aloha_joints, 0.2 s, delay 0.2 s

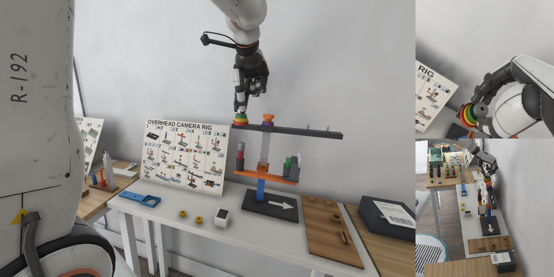R joints -7 4 93 -5 54 -30, 657 127 381, 1 1 -100, 95 32 1, 19, tips 12 44 176, 42 79 177, 16 90 177, -14 59 88, -31 57 80. Torso joints 472. Camera 74 -211 481, 72 62 -31, 65 -76 1
[-0.131, 0.075, 1.619, -0.082, 0.939, -0.516, 0.14, 0.012, 0.044, 0.176, 0.042, 0.079, 0.177, 0.016, 0.090, 0.177, -0.014, 0.059, 0.088, -0.031, 0.057, 0.080, 0.472]

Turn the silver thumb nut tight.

[-0.131, 0.075, 1.618, -0.083, 0.939, -0.515, 0.03, 0.023, 0.059, 0.173, 0.035, 0.076, 0.176, 0.012, 0.080, 0.174, -0.014, 0.059, 0.088, -0.030, 0.057, 0.079, 0.472]
